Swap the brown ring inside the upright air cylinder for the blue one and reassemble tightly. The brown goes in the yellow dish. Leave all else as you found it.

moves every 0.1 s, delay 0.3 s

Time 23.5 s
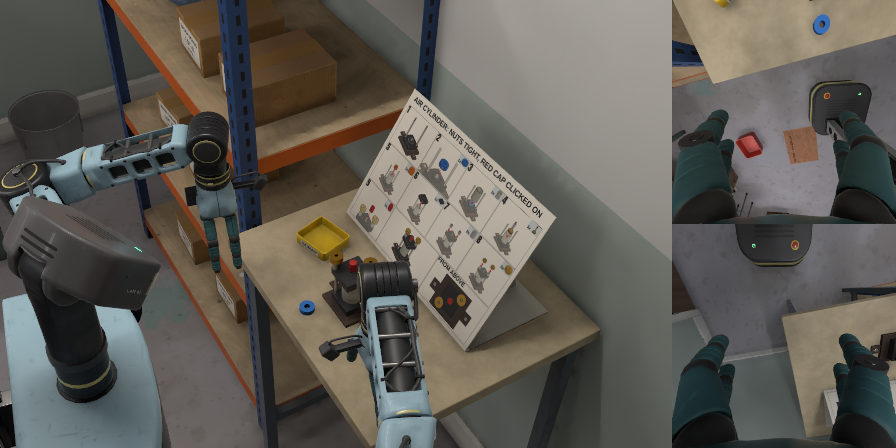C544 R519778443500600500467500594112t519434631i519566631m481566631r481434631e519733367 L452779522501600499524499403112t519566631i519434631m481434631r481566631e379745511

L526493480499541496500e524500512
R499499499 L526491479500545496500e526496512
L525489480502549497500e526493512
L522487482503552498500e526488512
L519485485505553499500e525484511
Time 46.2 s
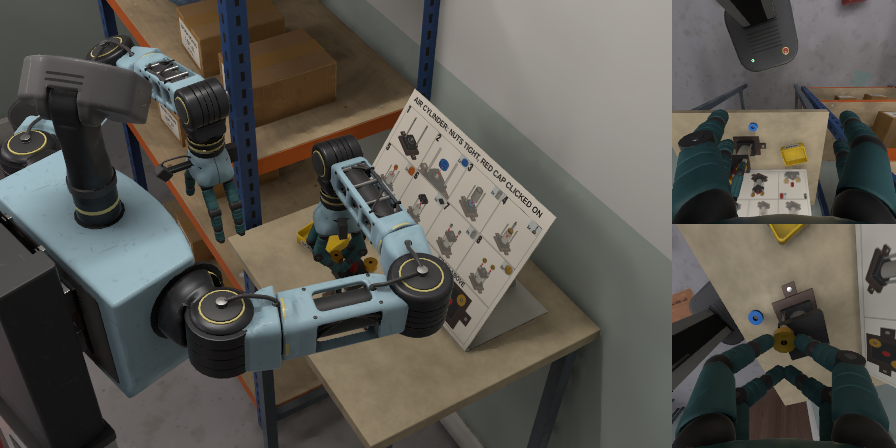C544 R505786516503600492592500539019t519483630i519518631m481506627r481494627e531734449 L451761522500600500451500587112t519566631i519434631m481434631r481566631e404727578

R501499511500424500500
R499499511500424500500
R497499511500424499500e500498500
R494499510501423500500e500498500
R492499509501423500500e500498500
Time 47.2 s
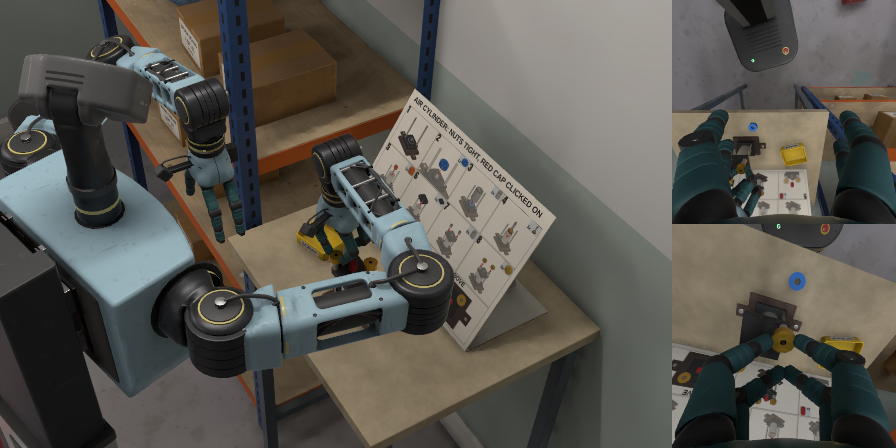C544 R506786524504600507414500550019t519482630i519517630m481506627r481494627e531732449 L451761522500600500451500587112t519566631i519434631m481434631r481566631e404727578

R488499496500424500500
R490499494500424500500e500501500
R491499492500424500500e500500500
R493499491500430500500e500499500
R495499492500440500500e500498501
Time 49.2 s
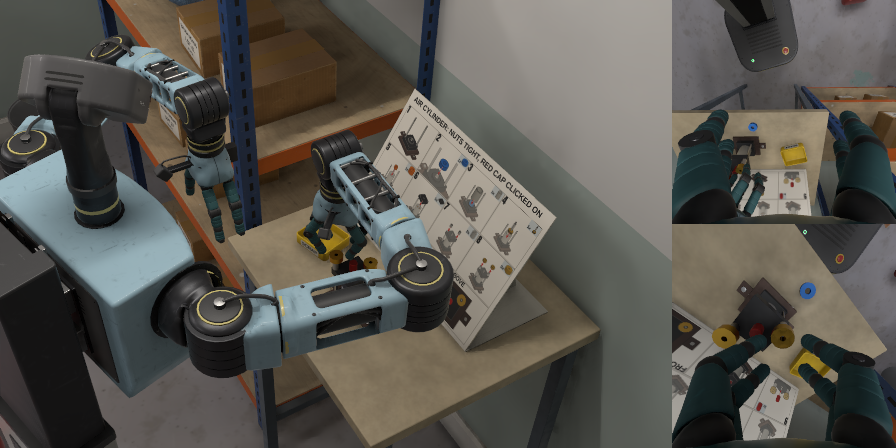C544 R505784524504600507412500547035t518474631i519525631m481525631r481475631e531732449 L451761522500600500451500587112t519566631i519434631m481434631r481566631e404727578

R501500488500576500500
R499499488500576500500
R497500489500576500500e500501501
R494499490500576500500
R492500491500576500500
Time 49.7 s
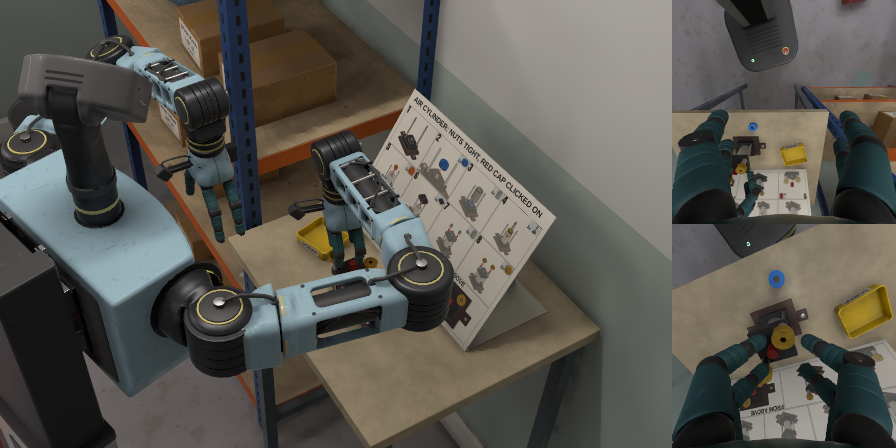C544 R508784521508600501491500600035t519474631i519525631m481525631r481475631e531731449 L451761522500600500451500587112t519566631i519434631m481434631r481566631e404727578

R490499493500576500500
R489500494500576500500e500503500
R489501496499576500500e500503500
R488503499500576500500e500503500
R489504501500571500500e500503500
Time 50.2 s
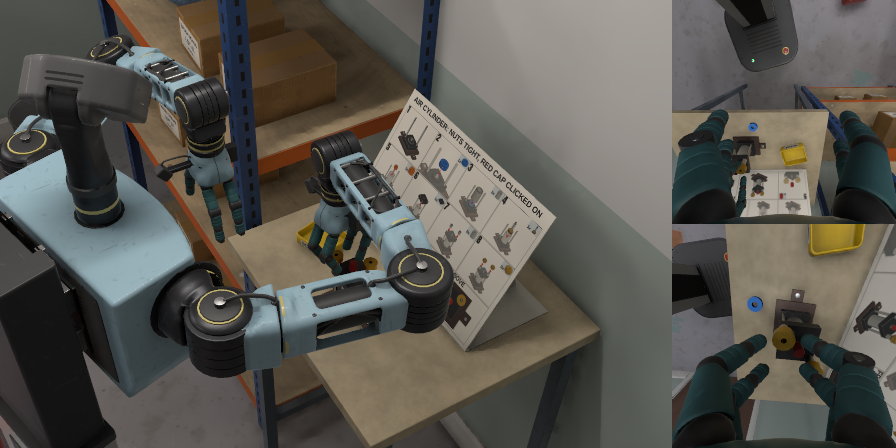C544 R505784516503600493590500543035t519474631i519525631m481525631r481475631e531732449 L451761522500600500451500587112t519566631i519434631m481434631r481566631e404727578

R491503502500560500500
R494502502500543500500t500506500i500490501m500495500r500505500
R496502501500524500500
Rt500506500i500494500m500495500r500505500
Rt500506500i500500499m500495500r500505500
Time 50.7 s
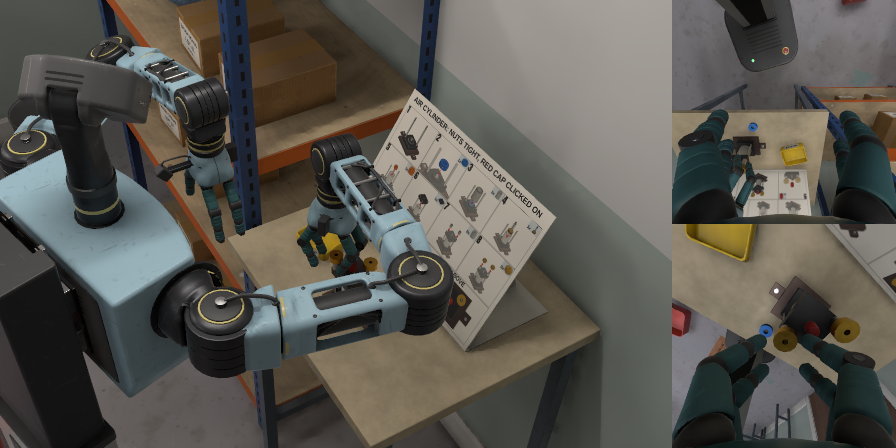C544 R501785516496600493588500453035t519474631i519525631m481525631r481475631e531733449 L451761522500600500451500587112t519566631i519434631m481434631r481566631e404727578

Rm500495500r500505500
Rt500502500i500496499m500499500r500501500
Rt500506497i500485496m500491497r500509497
Rt500511495i500476492m500483493r500517493
Rt500515493i500472488m500478490r500522490
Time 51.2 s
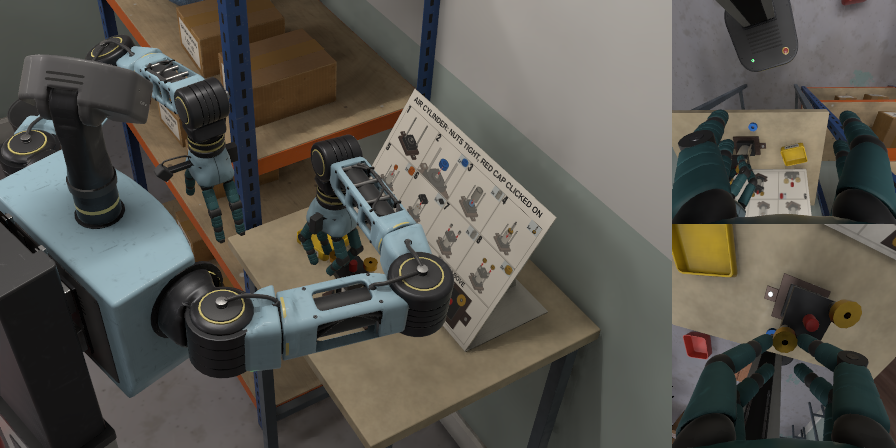C544 R500786517495600494576500435023t519482632i519522631m481518631r481482631e531734449 L451761522500600500451500587112t519566631i519434631m481434631r481566631e404727578

Rm500484492r500516492
R500499499500493500500t500517493i500473488m500489494r500511494
R502499498500480500500t500516494
R504499497500462500500
R507499497500445500500
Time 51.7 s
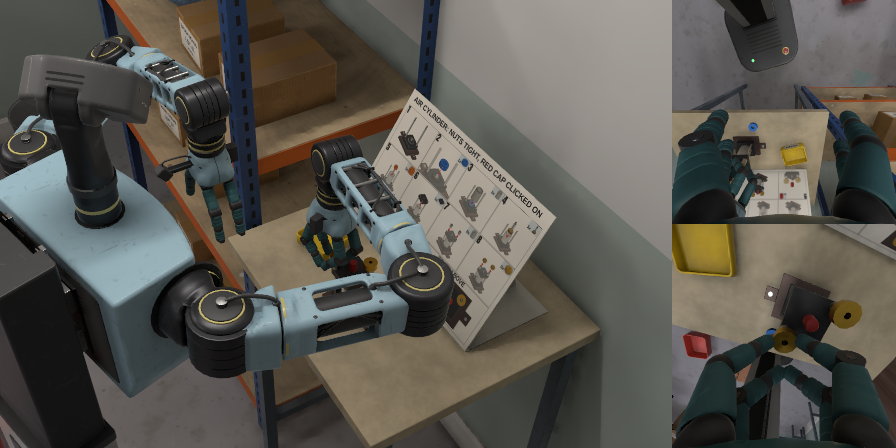C544 R500786517495600494577500436019t519483630i519519631m481506627r481494627e531734449 L451761522500600500451500587112t519566631i519434631m481434631r481566631e404727578

R509499498500432500500e500495501
R510499500500426500500
R510499502500424500500
R509499504500424500500
R508499506500424500500e500497500
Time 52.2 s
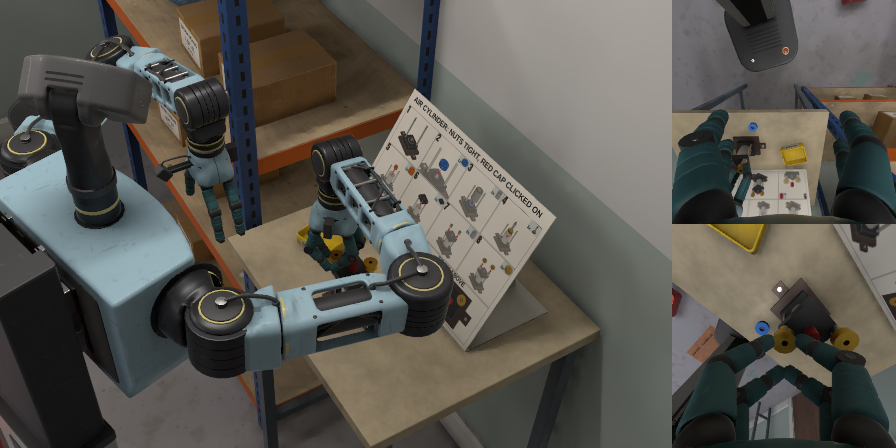C544 R503786516500600492600500497019t519483631i519518631m481506627r481494627e531733449 L451761522500600500451500587112t519566631i519434631m481434631r481566631e404727578

R507499508500424500500e500497500
R505499510500424500500e500495501
R502499511500424500500
R500499511500424500500
R497499511501424500500
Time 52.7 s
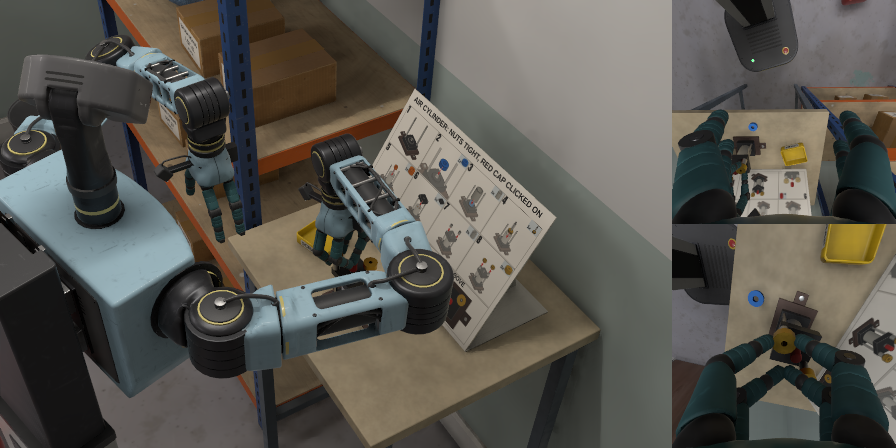C544 R507786518507600496548500588018t519483631i519517631m481506627r481494627e531732449 L451761522500600500451500587112t519566631i519434631m481434631r481566631e404727578

R495499511501424500500e500500500
R493499510501424500500e500499500
R491499508500424500500e500498501
R489499506500424500500e500500500
R488499504500424500500e500500501
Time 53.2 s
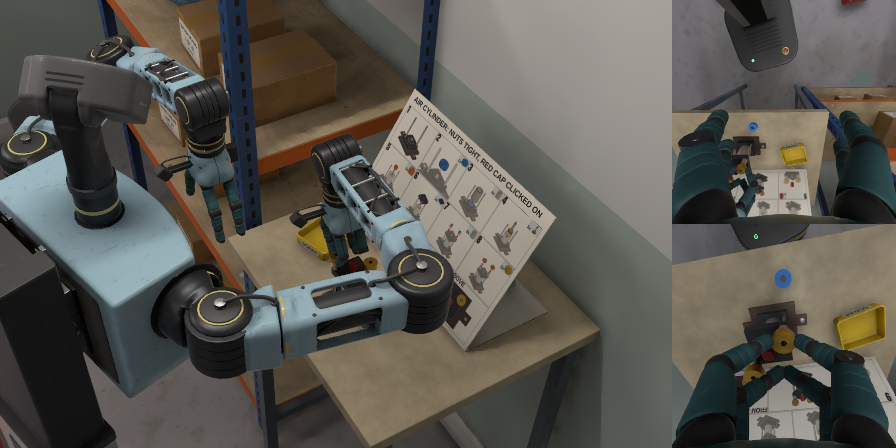C544 R507786523507600505443500582018t519483631i519517631m481506627r481494627e531732449 L451761522500600500451500587112t519566631i519434631m481434631r481566631e404727578

R487499501501424500500
R487499499501424500500
R488499497500424500500
R489499494500424500500
R490499492500424500500e500502500
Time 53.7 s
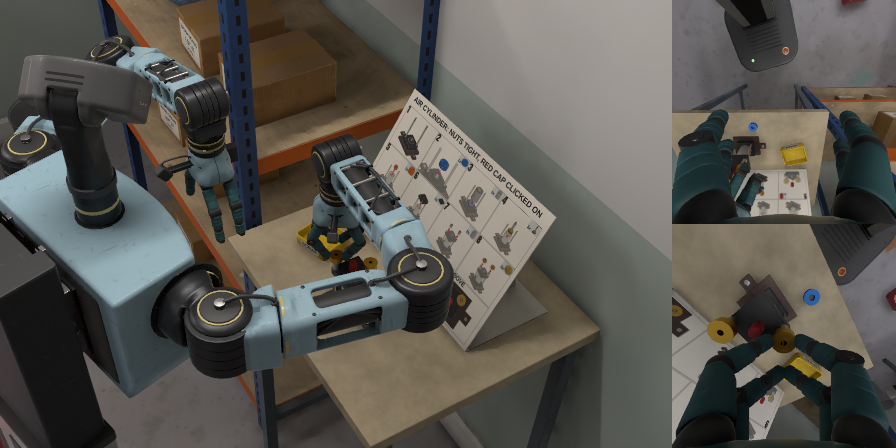C544 R503786525499600508401500486018t519483631i519517631m481506627r481494627e531732449 L451761522500600500451500587112t519566631i519434631m481434631r481566631e404727578

R492499492500430500500e500500500
R495499492500440500500e500497501
Rt500509497i500487495m500494497r500505497e500498501
R498498499500496500500t500499500i500499500m500500499r500499500
R500496504500528500500t500497500i500502500m500502500r500498500
